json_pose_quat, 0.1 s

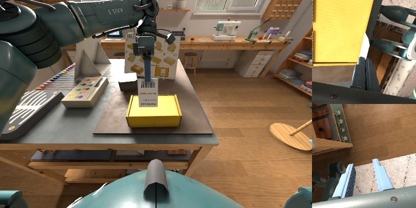R 244 -438 158, 28 -1 -96, -1 -100 0, 33. L 460 30 224, -41 0 -91, -91 -3 41, 0. Base. Head 0 42. Camera 113 0 409, 74 0 -67, 0 -100 0
{"right": {"position": [0.244, -0.438, 0.158], "rotation": [0.002, 0.990, -0.007, 0.140], "gripper": 0.033}, "left": {"position": [0.460, 0.030, 0.224], "rotation": [0.145, 0.704, -0.680, -0.149], "gripper": 0.000}, "base": [0.000, 0.000, 0.000], "head": [0.001, 0.732]}

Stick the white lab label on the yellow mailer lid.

{"left": {"position": [0.453, 0.025, 0.217], "rotation": [0.145, 0.702, -0.681, -0.149]}}
